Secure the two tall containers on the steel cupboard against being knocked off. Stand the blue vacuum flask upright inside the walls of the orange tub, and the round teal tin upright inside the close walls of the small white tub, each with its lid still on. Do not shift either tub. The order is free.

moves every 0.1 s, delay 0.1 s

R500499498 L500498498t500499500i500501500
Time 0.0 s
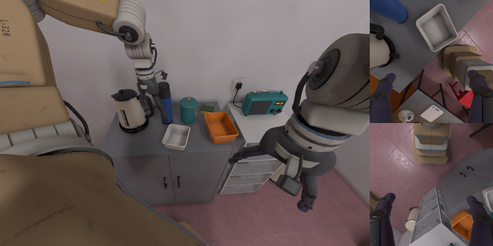C544 R545570277500600500424500565126t500426646i500574647e577490232 L469583353500600500576500435127t500575646i500426647e425492324

L501499498499499499500t500488500i500512500
L502499499498496498500
L504500499496492496500t500489500i500511500
L506501500493487494500t500496500i500499500
L509501500489482491500t500495502i500512502
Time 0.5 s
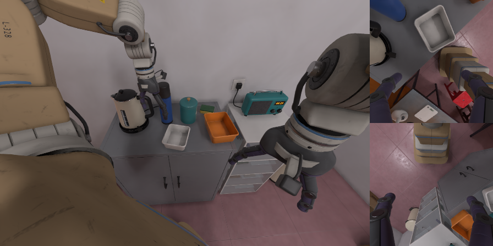C544 R545570277500600500424500565126t500426646i500574647e577490233 L470583353504600496581494441107t500562646i500438647e425493324

L511502501486477489500t500501500i500504500
L512503501484475488500t500500499i500503499
L513503501483474487500t500499499i500498499
L513503501483474487500t500494500i500509500
L513503501482473487500t500483501i500526500
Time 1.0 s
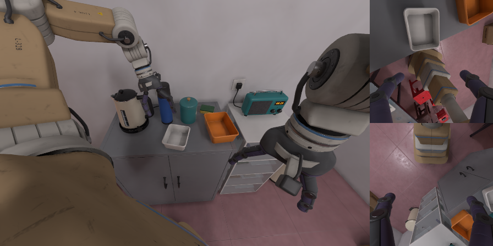C544 R545570277500600500424500565126t500426646i500574647e577490232 L477585354531592477593465485102t500560646i500442647e419504328

L512503501482474488500t500496500i500507500
L512503502481474488500t500504499i500491499
L512503502480474488500
L511503502480476488500
L510503502479476488500
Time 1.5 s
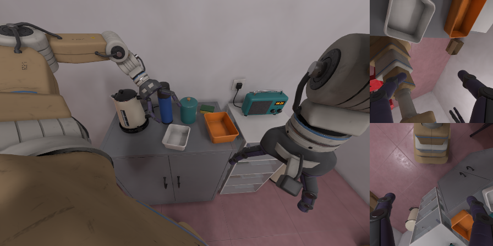C544 R545570277500600500424500565126t500426646i500574647e577490232 L484587356562572470577451542097t500558646i500444647e409520329

L510503502478477488500
L510503503476477489500
L509502504475478489500
L508501504474478489500
L507501503474480489500
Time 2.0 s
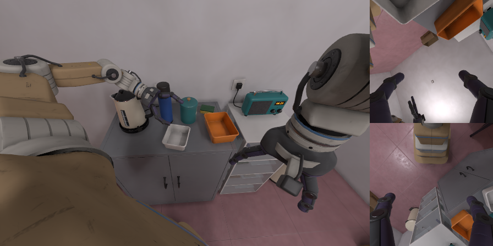C544 R545570277500600500424500565126t500426646i500574647e578490232 L490588359586545475542467585100t500558646i500442647e402536326

L506501503474481490500
L506502504475481490500
L504501503476482490500e497507496
L501499501476482489500e496508495
L499498500476481489500e491514489
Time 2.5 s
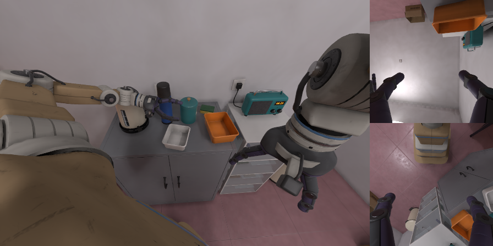C544 R545570277500600500424500565126t500426646i500574647e578490232 L493589363598520491508506600100t500558646i500442647e399542322

L497498499476479489500
L496498500475479488500
L496499501475480486500
L497500502476481484500
L497501502477482483500
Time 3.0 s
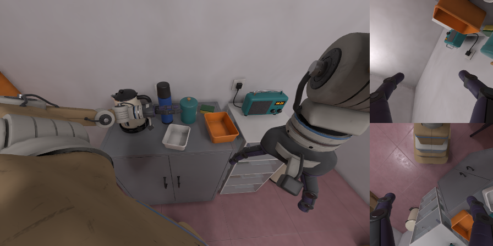C544 R545570277500600500424500565126t500426646i500574647e578490232 L492589365597501523480550584100t500558646i500442647e393554312

L497502503477483481500
L496502503477483480500e506540471
L496503504478484479500
L495504504479485478500
L495504505480485476500
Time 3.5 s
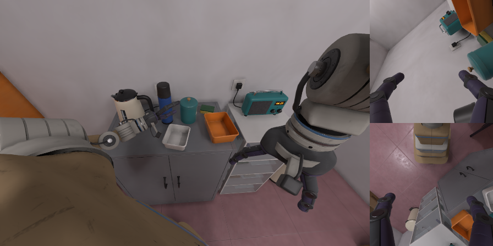C544 R545570278500600500424500565126t500426646i500574647e577490233 L490591369583484554485586549100t500558646i500442647e394575297

L496504505481486476500
L496505505481486475500
L496505505482486474500
L495506506483486473500
L495507506484487472500
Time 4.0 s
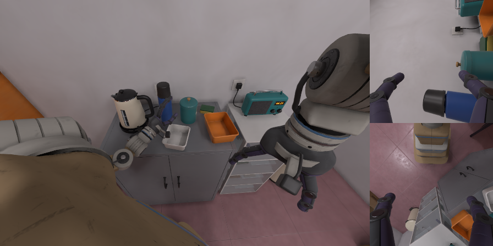C544 R545570278500600500424500565126t500426646i500574647e577490233 L487594373556474579520596518100t500558646i500442647e407594281

L495507507485487471500
L495507507486487472500
L496506507487487472500
L496507507487487470500
L496508508488487469500e549511492
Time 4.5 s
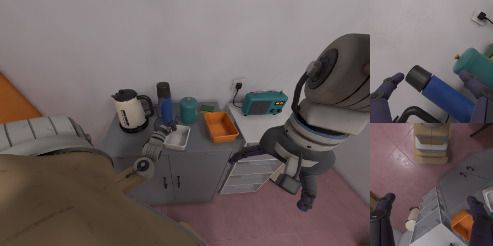C544 R545570278500600500424500565126t500426646i500574647e577490233 L483598378522476595564577504100t500558646i500442647e429607270

L496508508489487470500
L495507508489486470500
L495507508490486470500
L496507508491487472500
L496506507492487473500e542495508
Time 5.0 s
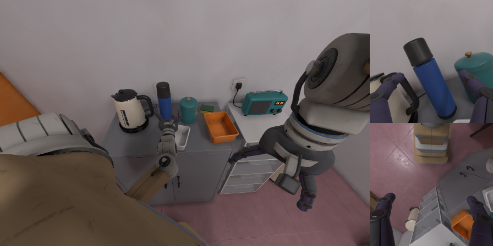C544 R545570278500600500424500565126t500426646i500574647e576490233 L479604383489491599593533513100t500558646i500442647e454610267

L497505506493489477500e531495513
L498504504495491482500e520496515
L498503503496493487500e513497514
L498501501497495491500
Le504499508
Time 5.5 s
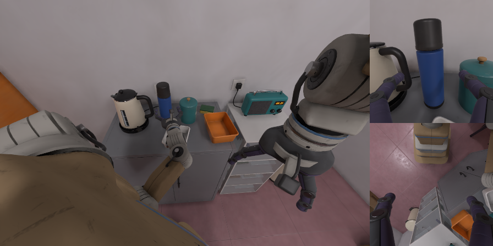C544 R545570278500600500424500565126t500426646i500574647e576490233 L478608386473507596596502527100t500558646i500442647e467608272

L500498499500499498500
hold
hold
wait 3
L500496497
hold
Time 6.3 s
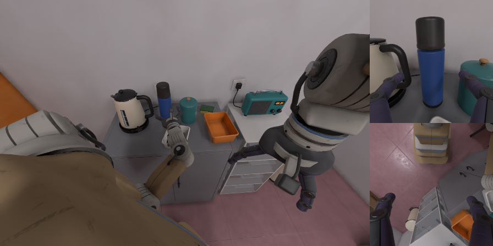C544 R545570278500600500424500565126t500426646i500574647e576490233 L477608387472509596596499528100t500558646i500442647e468608274

hold
hold
L498499505t500496500i500502500
L496499513t500491501i500510501
L493500523500500501500t500497500i500504500
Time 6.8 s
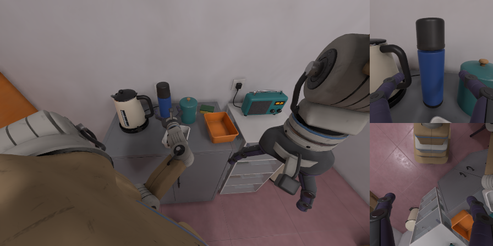C544 R545570278500600500424500565126t500426646i500574647e576490233 L477607387472509596596499528100t500558646i500442647e468608275

L491501530t500493501i500511501
L491501531t500502500i500498500
L491500528t500502500
L493500521
L495499516
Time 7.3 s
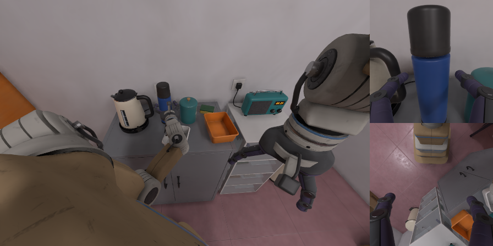C544 R545570278500600500424500565126t500426646i500574647e576490233 L473608402471508595596500529088t500553647i500448647e467607286

L497499510
L498498506
hold
hold
hold
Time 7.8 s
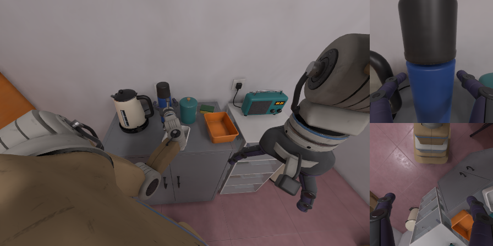C544 R545570278500600500424500565126t500426646i500574647e577490233 L471609408472508596596500528092t500554646i500446647e467606291

Lt500487500i500511500
L500498499
Li500511500
Li500511499
Lt500506500i500503500
Lt500494499i500517497
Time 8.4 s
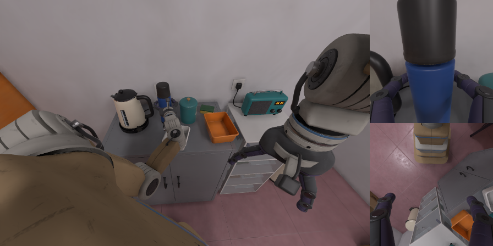C544 R545570278500600500424500565126t500426646i500574647e576490233 L471609408472509596596500528070t500543646i500457647e467606291

Lt500481497i500531493
Lt500475496i500538489
L501495498
L501491498t500469493i500542486
L501481496500501500500i500542486
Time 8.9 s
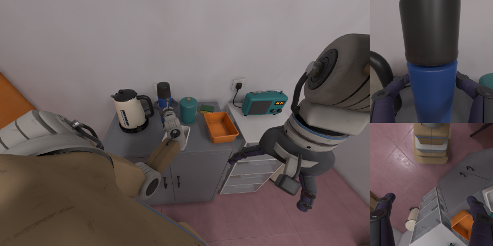C544 R545570278500600500424500565126t500426646i500574647e577490233 L471609408472509596596500528065t500543646i500462646e467606291

L502471493500502500500
L506461487501504500500
L512455480501505500500e501501495
L518453472501507500500
L522457467500508500500
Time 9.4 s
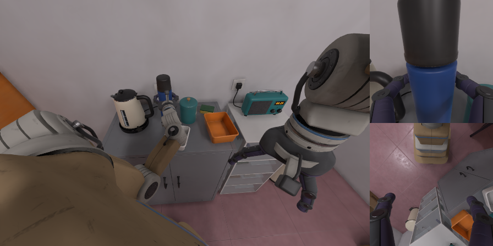C544 R545570277500600500424500565126t500426646i500574647e577490232 L474594403477509597597500523064t500542646i500462646e467606289

L527463463500510500500
L531469462501511500500
L537476465501514500500
L543484471501517500500
L548490479501519500500
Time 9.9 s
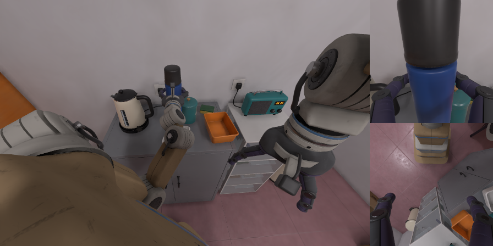C544 R545570278500600500424500565126t500426646i500574647e576490233 L489578386496509600600500504064t500542646i500462646e472606279

L551494488500519500500e494502505
L555498495500517500500
L555501500500514500500
L556504502501512500500
L556506504501510500500
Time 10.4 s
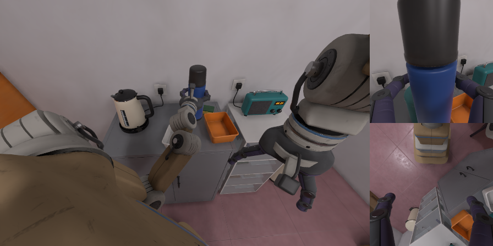C544 R545570278500600500424500565126t500426646i500574647e576490233 L517576381526509596597500474064t500542646i500462646e473606280

L554508504500509500500
L553511505500508500500
L547512504500507500500
L537512503500506500500e508493514
L525511501500505500500e500496515
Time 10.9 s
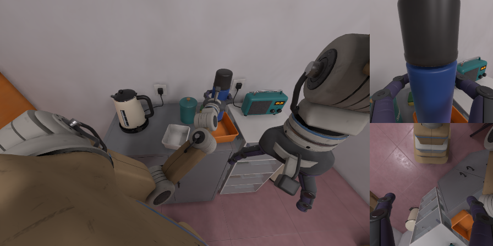C544 R545570278500600500424500565126t500426646i500574647e576490233 L544582384539508592592501461064t500542646i500462646e480602286

L514510500500504500500e495499514
L506506500500503500500e495500509
Le498500505
hold
hold
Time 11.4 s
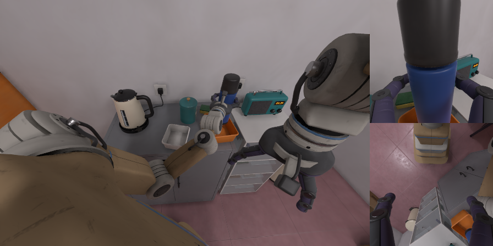C544 R545570277500600500424500565126t500426646i500574647e576490233 L551587385544509589590501455064t500542646i500462646e479602291

hold
L500501498499500500500
L499505498
L499512499498500500500
L499517500498500500500
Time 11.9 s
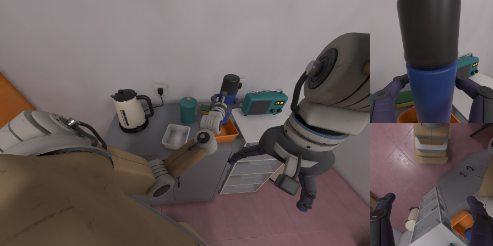C544 R545570278500600500424500565126t500426646i500574647e576490233 L551588385545509589589500455064t500542646i500462646e478602291

L499521499
L499522498
L499521498
L500518498
L500515498
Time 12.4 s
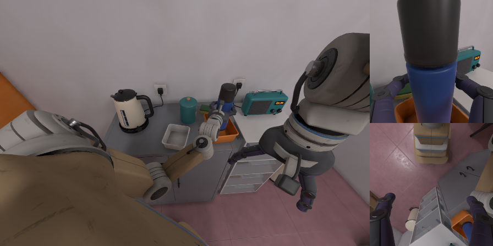C544 R545570277500600500424500565126t500426646i500574647e576490233 L551600386545511589589499455064t500542646i500462646e476603289

L500513498
L500510498
L500507498499500501500
L500504498
L500501498500500500500
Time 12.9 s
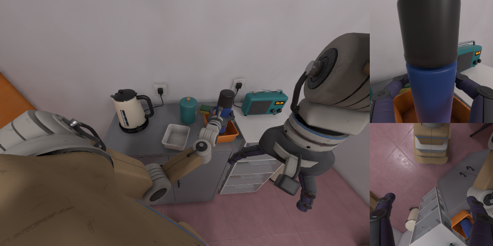C544 R545570278500600500424500565126t500426646i500574647e576490233 L551607386544512589589499455064t500542646i500462646e476603288

L500499498
hold
L500499499
hold
Lt500478496i500533491
Lt500492500i500512499
L500498498t500501500i500499500
Lt500503500i500497500
L500497498t500505500i500496500
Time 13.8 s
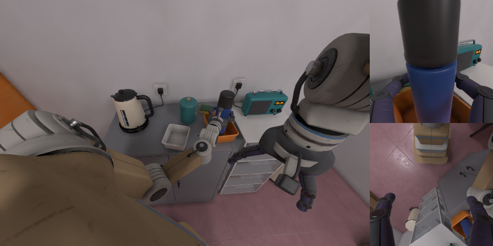C544 R545570278500600500424500565126t500426646i500574647e576490233 L551608386544512589589500455068t500544646i500459646e476603288

Lt500517500i500482500
Li500482500
Lt500509500i500487500
hold
hold
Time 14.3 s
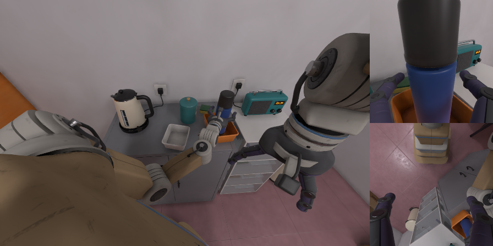C544 R545570278500600500424500565126t500426646i500574647e576490233 L551608385544512589589499455101t500559646i500442647e476603288

L497498494t500507500i500492500
L493498488t500516500i500484500
L485496480500501501500e482508490
L475494475499502501500
L463494476498503501500
L455495481497505502500
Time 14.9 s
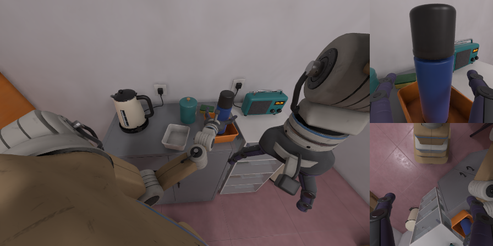C544 R545570278500600500424500565126t500426646i500574647e576490233 L545607378546513588589500454127t500574646i500426647e468607283

L449496489496507503500
L447497496495508503500
L446498501495508503500e430492516
L446499503495507504500e427483521
L446500507495508505500
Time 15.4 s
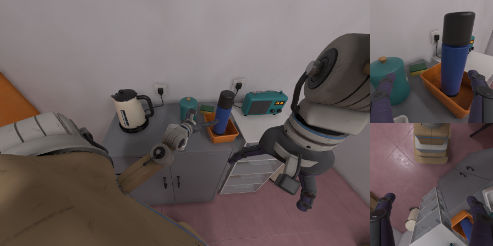C544 R545570278500600500424500565126t500426646i500574647e577490233 L520606373555522581583500444127t500575646i500426647e439608282

L449502511495508505500
L453505517495509505500
L457508524495510505500
L464512533495511505500
L472514537495511505500
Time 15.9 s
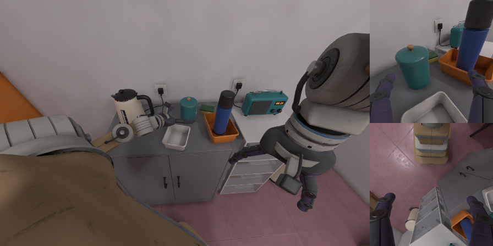C544 R545570278500600500424500565126t500426646i500574647e577490233 L495609380564534569573501432127t500575646i500426647e407591295

L482513535495509504500
L490510530497506503500
L497507520498504502500
L501504511
L502501503
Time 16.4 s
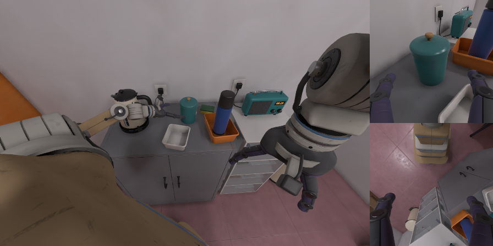C544 R545570277500600500424500565126t500426646i500574647e577490232 L487616397571542557563500422127t500575646i500426647e406581309

hold
hold
hold
L504500502t500499500i500501500
L509502505t500495501i500507502
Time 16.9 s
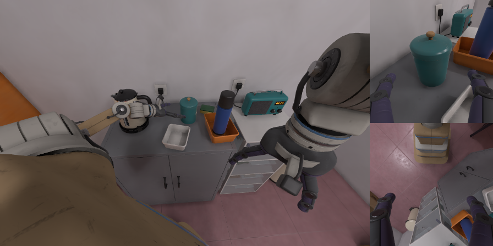C544 R545570277500600500424500565126t500426646i500574647e577490232 L487617398571542557563500422127t500575646i500426647e407581311

L517505510t500499500i500501500
L523509515
L525510517
L524509516
L521507514
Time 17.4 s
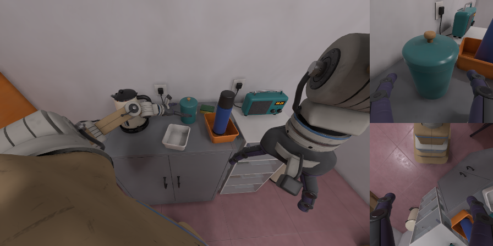C544 R545570277500600500424500565126t500426646i500574647e577490232 L497622406571542557563500422127t500573646i500428647e418584317

L518506512
L513505509
L510503506
L507501504
L505500502
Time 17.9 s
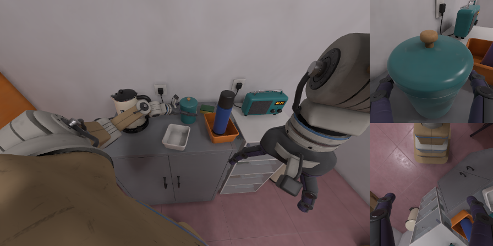C544 R545570277500600500424500565126t500426646i500574647e577490232 L505626412571542557563500422127t500573646i500428647e429585322

hold
hold
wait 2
Lt500494500i500505500
Lt500488500i500511500
Li500511500
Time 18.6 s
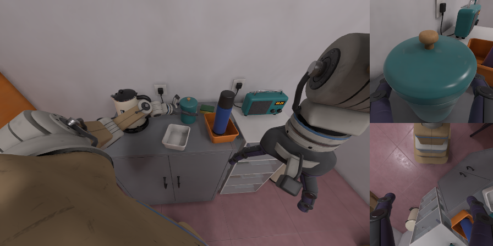C544 R545570277500600500424500565126t500426646i500574647e577490232 L506626413571542557563500422124t500570646i500430647e431585323

Lt500491499i500510499
Lt500494500i500510500
Lt500495500i500510500
Lt500501501i500501500
Lt500494502i500517501
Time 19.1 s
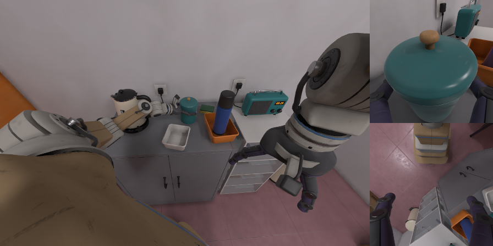C544 R545570277500600500424500565126t500426646i500574647e577490232 L506626413571542557563500422101t500559646i500442647e431585323

Lt500481502i500533499
Lt500471501i500545495
L500497498
L500494498t500468498i500547492
L500488498
L499478496
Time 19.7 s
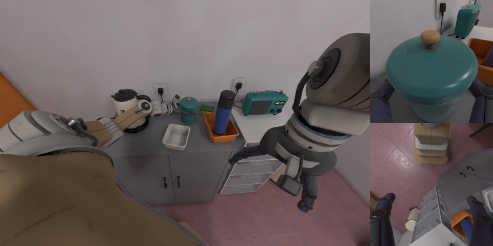C544 R545570277500600500424500565126t500426646i500574647e577490232 L506626412571542557563500422098t500558647i500444647e431585323

L498470493t500470499e487491503
L496461487501501500500
L493458480
L490460471500502500500
L487464463500503500500
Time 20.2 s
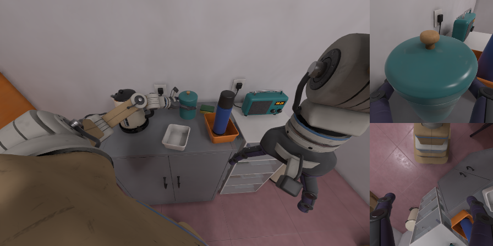C544 R545570277500600500424500565126t500426646i500574647e577490232 L504611408571542557562501422098t500558646i500444647e422581322

L485471457500505500500
L483477454500506500500
L482487452500505500500
L483497451500504500500
L484507455500504499500
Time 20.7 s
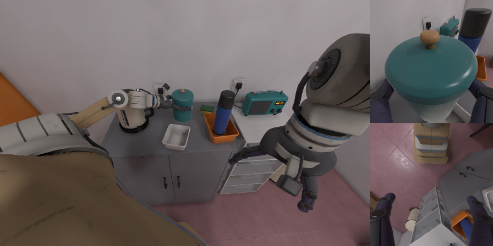C544 R545570277500600500424500565126t500426646i500574647e577490232 L496599386574543552557501418098t500558646i500444647e404575312

L485513459
L488516468500502500500
L492515477e493506478
L496512487e497504487
L498509493
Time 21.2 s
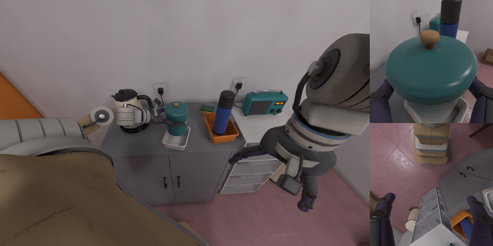C544 R545570278500600500424500565126t500426646i500574647e577490233 L490605368576543548553501415098t500558646i500444647e396579296

L499504497
hold
hold
hold
L500501499
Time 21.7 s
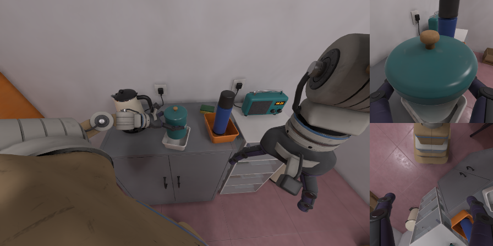C544 R545570278500600500424500565126t500426646i500574647e577490233 L489608367577543548553500415098t500558646i500444647e396580293

L500505499500499500500
L500512498500498500500
L500518498
L500521498
L500519498501499500500
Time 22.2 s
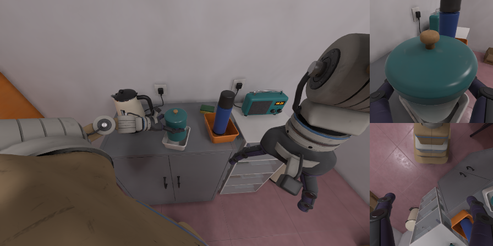C544 R545570278500600500424500565126t500426646i500574647e577490233 L489614367576543549555500416098t500558646i500444647e398583291

L500517499
L500514498
L500511498
L500508498
L499504499
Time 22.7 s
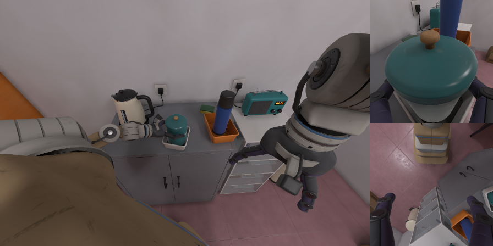C544 R545570278500600500424500565126t500426646i500574647e577490233 L489623367575542550555501417098t500558646i500444647e401588288

L499504498
hold
hold
Lt500478500i500537497
L500502498t500492501i500513501
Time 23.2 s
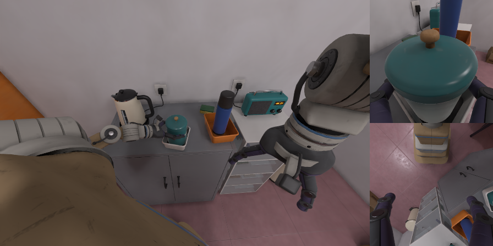C544 R545570278500600500424500565126t500426646i500574647e577490233 L490624367576541551555501417098t500558646i500444647e401588289

L500501498499500501500t500501500i500499500
L500500498t500503500i500497500
L500499498t500505500i500495500
L500497498t500512500i500484500
L498495496t500510501
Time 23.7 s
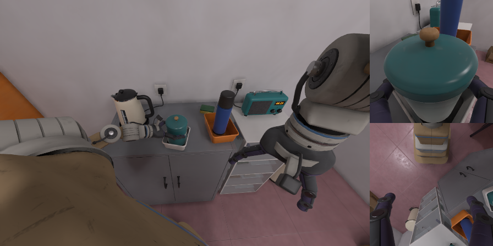C544 R545570278500600500424500565126t500426646i500574647e577490233 L490624367575543550555500417107t500563646i500440647e401588289

L494493494t500506501i500490500
L488490490t500503500i500499500
L483487487i500501500
L476484483t500501499
L470482480
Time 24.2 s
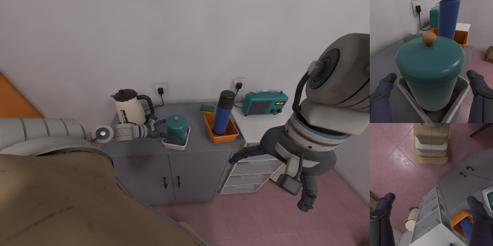C544 R545570278500600500424500565126t500426646i500574647e577490233 L484620363575543550555501417127t500573646i500428647e397585285

L468485478
L470490478e484479473
L478497483
L486501490
L493501495
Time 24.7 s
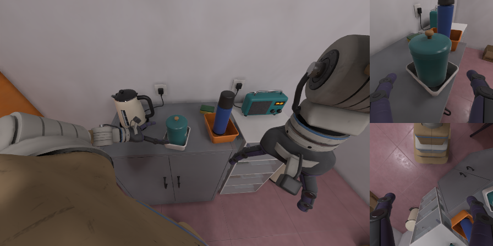C544 R545570278500600500424500565126t500426646i500574647e578490233 L470616354575543550555500417127t500573646i500428647e389575272

hold
hold
hold
hold
hold
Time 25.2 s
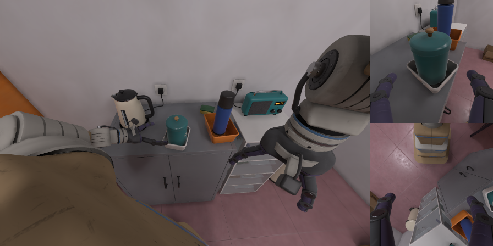C544 R545570278500600500424500565126t500426646i500574647e577490233 L469616353575543550555501417127t500573646i500428647e388574270

hold
hold
hold
hold
hold
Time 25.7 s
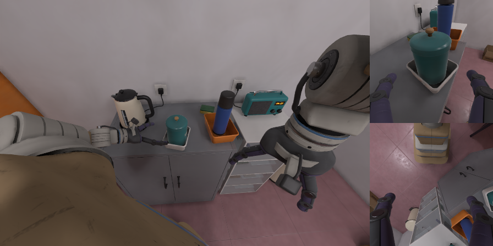C544 R545570278500600500424500565126t500426646i500574647e577490233 L469616353575543550555500417127t500573646i500428647e388574270

done
